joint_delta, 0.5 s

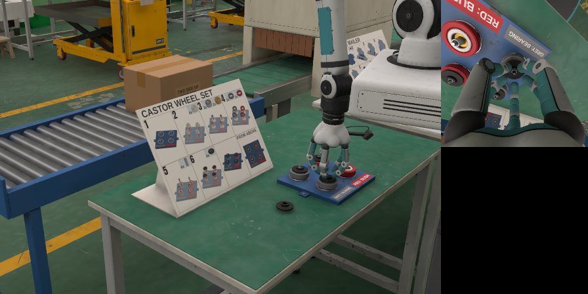R joints 32 54 140 -1 -13 -83, 274 -133 67, 0 0 -100, 62 79 0, 31, tips 0 -23 146, 22 -7 147, 14 19 146, -14 19 146, -21 -7 146. Torso joints 876. Base. Camera -46 1240 722, 40 -83 -39, -90 -44 1

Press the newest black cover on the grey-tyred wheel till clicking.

R501519489500493499497t500502500i499500501m499498500r501498500l500500500 B500500500
